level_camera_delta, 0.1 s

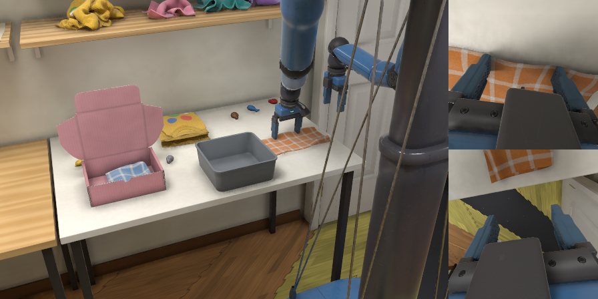R 401 681 1587, 0 100 0, -37 0 93, 81. L 219 787 1569, -4 99 10, 91 0 42, 94. Base. Camera 1584, -1 48 88, 100 3 0

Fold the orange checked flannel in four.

R500500500500500500500 L500501500 B500500500
